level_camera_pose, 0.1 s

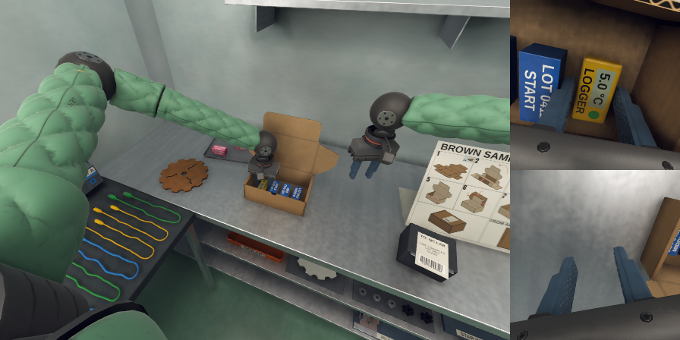R 321 453 461, 0 100 0, -100 0 -5, 40. L 31 639 587, 0 100 0, -92 0 38, 41. Base. Camera 658, 0 69 73, 100 0 0
R580613365500600500400500495040 L508660397500600500408500538041 B500500500

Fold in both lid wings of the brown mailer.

L508656397500600500408500538050
